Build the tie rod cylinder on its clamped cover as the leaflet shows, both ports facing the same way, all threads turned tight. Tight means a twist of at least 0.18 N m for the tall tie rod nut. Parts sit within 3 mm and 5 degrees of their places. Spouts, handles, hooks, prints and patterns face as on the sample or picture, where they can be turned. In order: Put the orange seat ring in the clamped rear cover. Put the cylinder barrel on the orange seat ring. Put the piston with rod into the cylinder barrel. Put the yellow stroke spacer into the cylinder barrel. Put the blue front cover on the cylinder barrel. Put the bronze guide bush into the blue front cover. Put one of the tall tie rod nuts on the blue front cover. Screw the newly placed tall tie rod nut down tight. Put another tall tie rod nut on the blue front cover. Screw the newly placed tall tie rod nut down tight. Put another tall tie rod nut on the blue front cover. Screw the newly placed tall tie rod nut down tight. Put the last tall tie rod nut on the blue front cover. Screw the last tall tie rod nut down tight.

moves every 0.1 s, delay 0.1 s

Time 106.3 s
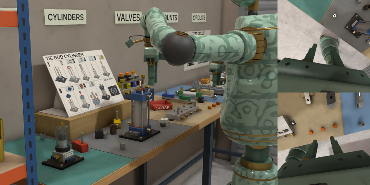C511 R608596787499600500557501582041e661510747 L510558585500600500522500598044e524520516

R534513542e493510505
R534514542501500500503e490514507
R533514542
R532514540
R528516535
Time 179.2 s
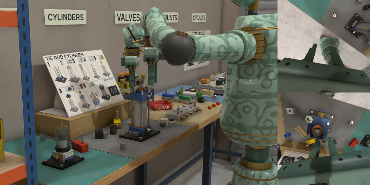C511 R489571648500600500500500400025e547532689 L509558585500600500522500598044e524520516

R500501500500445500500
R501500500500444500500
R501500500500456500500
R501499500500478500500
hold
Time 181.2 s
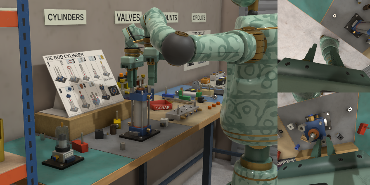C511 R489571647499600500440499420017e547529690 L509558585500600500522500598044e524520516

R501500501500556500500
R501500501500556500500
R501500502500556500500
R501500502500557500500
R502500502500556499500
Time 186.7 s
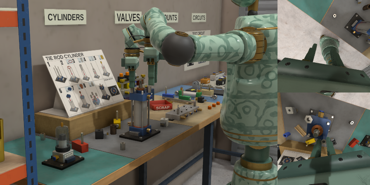C511 R489571648499600500481500402017e547532689 L510558585500600500522500598044e524520516

R500499501500553500500
R501499501500553500500
R501499501500552500500
R501499501500552500500
R501499501500552500500
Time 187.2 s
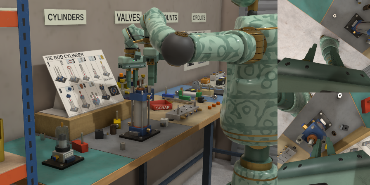C511 R489572647499600500409499459017e547527691 L509558585500600500522500598044e524520516

R501499502500553500500
R501499502500553500500
R502499502500553500500
R502499502500552500500
R502499502500552499500
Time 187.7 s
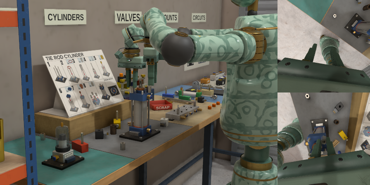C511 R489572647499600500414499551017e547521692 L509558585501600500522500598044e524520516

R502499502500552499500
R503499501500553499500
R503499501500553499500
R503499501500553499500
R503499501500552499500
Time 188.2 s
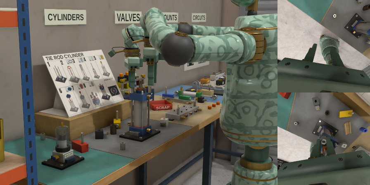C511 R489572648499600500491500600017e547516692 L509558585501600500522500598044e524520516

R503499501500552499500
R503499500500552499500e501485495
R503499500500549499500
R503499500500531500500
R503499500500512500500
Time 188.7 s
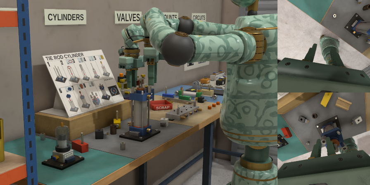C511 R489572648499600500573501569017e548509690 L509558585500600500522500598044e524520516

hold
hold
R502499500500499499510
R502499500500499499508
R502499499
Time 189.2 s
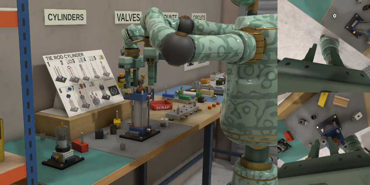C511 R489572648499600500576500565026e548509690 L509558585500600500522500598044e524520516

hold
R501500499500496500500
R501499500500479500500
R501499500500460500500
R500498500500450500500
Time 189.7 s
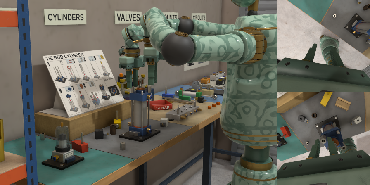C511 R489571648500600500561500579025e548509690 L509558585500600500522500598044e524520516

R500498500500448500500
R500499501500447500500
R501500501500447500500
R501499500500448500500
R501499499500448500500
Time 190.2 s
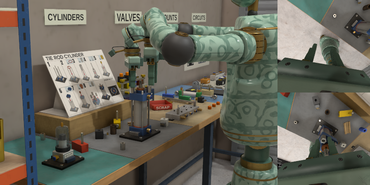C511 R489571648500600500471500596025e547516692 L509558585500600500522500598044e524520516

R501500500500447500500
R500500500500447500500e500508499
R500500500500448500500
R501500500500448500500
R501500500500448500500
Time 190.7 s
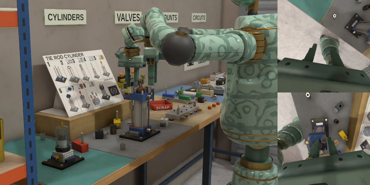C511 R489571648500600500405500532025e547521691 L509558585500600500522500598044e524520516

R500499500500448501500
R500499500500447501500
R501500500500447500500
R501500500500448500500
R501501500500448500500
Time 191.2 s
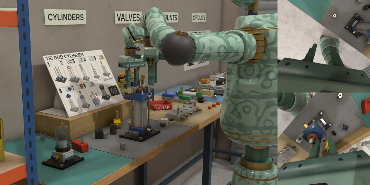C511 R489571648500600500419500441025e547527691 L509558585500600500522500598044e524520516

R501501500500447501500
R501501499500447501500
R500500499500448500500
R500500500501451500500
R500500500500469500500
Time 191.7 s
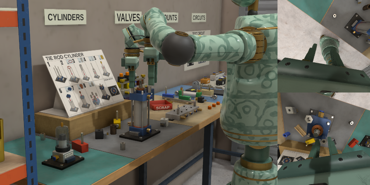C511 R489571648500600500500500400025e547532689 L509558585500600500522500598044e524520516

R501500500500488500500
hold
R501499500500500500482
hold
hold
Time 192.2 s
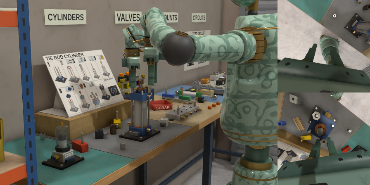C511 R489571648500600500519500402017e547534688 L509558585500600500522500598044e524520516

hold
R500499500500504500500
R500499500500521500500
R500499500500540500500
R500499500500550500500
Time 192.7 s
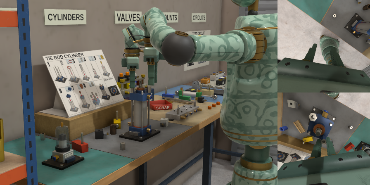C511 R489571648500600500499500400017e547533688 L510558585500600500522500598044e524520516

R500499501500553500500
R500499501500553500500
R500499501500553500500
R500499501501553500500
R501499502501553500500
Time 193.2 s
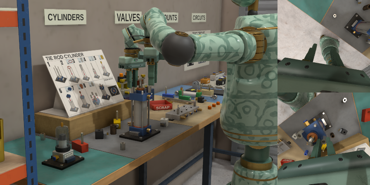C511 R489572647500600500418499442017e547528690 L509558585500600500522500598044e524520516

R501499502501552500500
R501499502500552500500
R501499502500552500500
R502499502501553500500
R502499502501553500500
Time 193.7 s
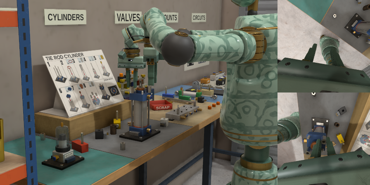C511 R489572647499600500406499533017e547523691 L509558585500600500522500598044e524520516

R502499502500552499500
R503499502500552499500
R503499502500552499500
R503499501500553499500
R503499501500553499500
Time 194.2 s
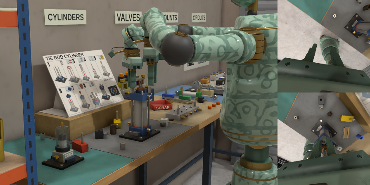C511 R489572647499600500472500596017e547517692 L509558585501600500522500598044e524520516

R503499501500552499500
R503499501500552499500e501485497
R503499500500552499500
R503499500500549499500
R503499500500531500500
